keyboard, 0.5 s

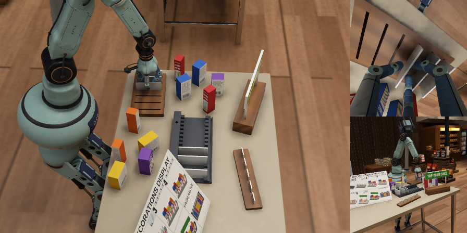R -145 1332 1361, 0 100 0, 3 0 100, 28, tips 0 -22 147, 19 11 147, -19 11 146. Base. Camera 1389, -2 75 66, 100 2 0

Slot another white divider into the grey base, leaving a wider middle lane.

> x11 thumb 0 7 0 index -6 -4 0 middle 5 -3 0
